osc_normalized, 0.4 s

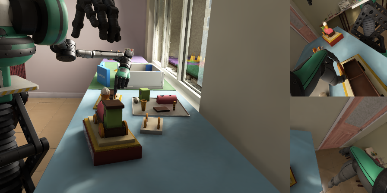R 484 52 1194, 0 0 -100, 100 0 0, 96, tips 15 -12 123, 21 106 124, 4 106 125, -13 107 122, -28 104 102. L 23 564 899, -7 -24 -97, -66 74 -13, 30, tips 16 -16 124, 15 -77 125, 6 -45 63, -10 -43 56, -22 -42 51. Base. Camera 849 -245 1198, -59 76 -27, 78 62 5

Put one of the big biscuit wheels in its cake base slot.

[0.000, 0.000, 0.000, 0.000, 0.000, 0.000, -1.00, 0.000, 0.000, 0.000, 0.000, 0.000, 0.000, 0.000, 0.000, 0.000, 0.000, 0.000, 0.000, 0.000, 0.000, 0.000, 0.000, -0.001, -0.152, -0.006, 0.011, 0.000, 0.69, 0.000, 0.000, 0.000, 0.000, 0.000, 0.000, 0.000, 0.000, 0.000, 0.000, 0.000, 0.000, 0.000, 0.000, 0.000, 0.000, 0.000, 0.000]
